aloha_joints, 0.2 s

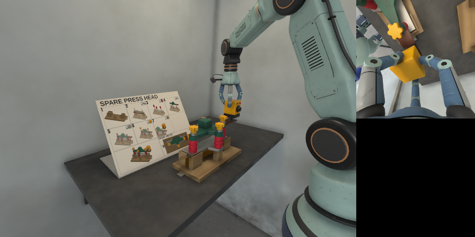R joints 48 11 95 7 69 26, 301 -334 222, -5 1 -100, 24 -97 -2, 43, tips 0 -36 146, 13 8 145, -32 18 146. Torso joints 188. Base. Camera 140 510 391, 44 -85 -29, -89 -46 1
[0.843, 0.190, 1.661, 0.119, 1.209, 0.450, 0.30, 0.000, -0.036, 0.146, 0.013, 0.008, 0.145, -0.032, 0.018, 0.146, 0.188, 0.000, 0.000, 0.000]

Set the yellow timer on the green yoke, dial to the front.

[0.839, 0.199, 1.662, 0.120, 1.196, 0.449, 0.19, 0.000, -0.007, 0.134, 0.000, -0.001, 0.137, -0.002, -0.012, 0.125, 0.188, 0.000, 0.000, 0.000]
